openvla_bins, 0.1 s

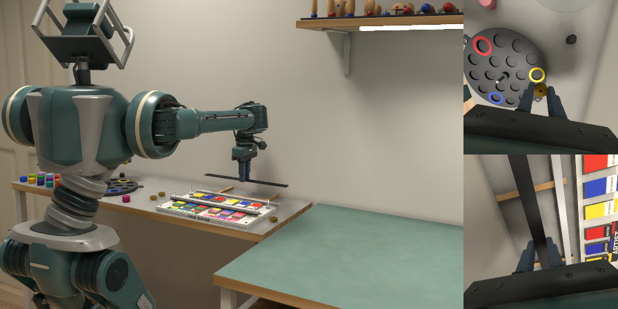R 47 86 1824, 0 98 20, -51 17 -85, 23. L -432 23 2009, 0 98 19, 70 -14 70, 25. Base. Camera 514, 1 -98 -19

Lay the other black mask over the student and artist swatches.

120 129 114 128 128 128 38 128 128 128 128 128 128 0 128 128 128
